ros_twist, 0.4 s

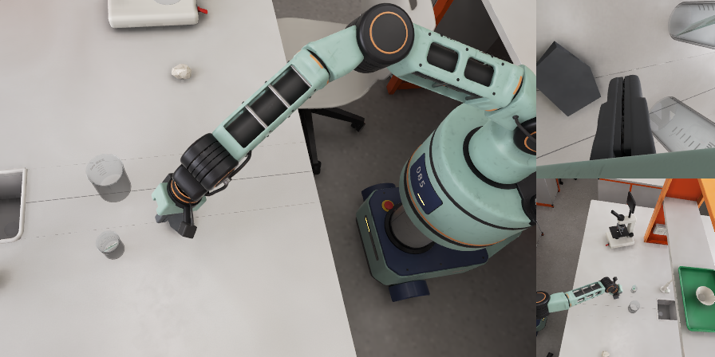R 837 53 35, 49 12 -86, 84 20 50, 0. Camera 754 354 887, -17 -39 -90, -98 17 11

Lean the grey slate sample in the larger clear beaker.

twist: {linear: {x: 0.004, y: 0.003, z: -0.045}, angular: {x: -0.02, y: 0.02, z: 0.00}}
gripper: {position: 0.000}
